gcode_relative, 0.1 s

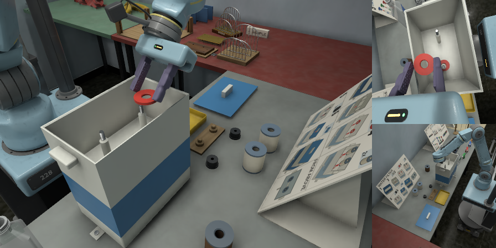R 437 95 282, 1 -70 -72, -100 -1 -1, 43. Camera 756 -163 516, -50 60 -63, 78 63 -2

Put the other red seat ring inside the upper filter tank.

G91 G1 X-8.5 Y-20.4 Z-3.1 A0.0 B0.0 C0.5 S37.4
